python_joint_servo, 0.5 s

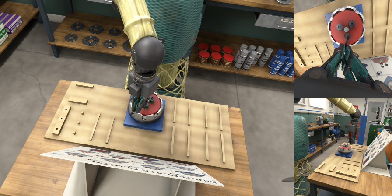R joints 149 2 31 94 -22 -63 62, 722 21 148, -1 -5 -100, 41 91 -5, 4. Torso joints 469. Camera 1171 104 752, -62 -8 -78, -23 97 8
arm.servo_j([2.592, 0.030, 0.548, 1.639, -0.382, -1.099, 1.086])
arm.gripper.move(0.004)
torso.move(0.469)

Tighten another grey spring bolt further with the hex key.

arm.servo_j([2.607, 0.017, 0.522, 1.645, -0.343, -1.099, 1.195])
arm.gripper.move(0.000)
